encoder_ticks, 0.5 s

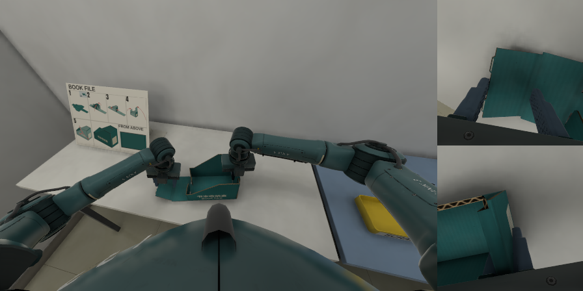R joints 66 26 -86 100 -115 86 71, 424 -66 79, 5 0 -100, 4 -100 0, 8. L joints 39 37 -57 103 -136 105 54, 413 217 43, 0 20 -98, 5 -98 -20, 57. Torso joints 449. Base. Head 0 46. Camera 107 1 578, 70 0 -71, 0 -100 0
2800,2346,1070,3183,742,3031,2859,8,2487,2468,1404,3221,504,3241,2659,57,449,0,0,2048,2049,2568

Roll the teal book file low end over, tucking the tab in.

2792,2331,1062,3146,754,3031,2843,6,2535,2472,1387,3247,605,3191,2697,56,447,0,0,2048,2049,2568
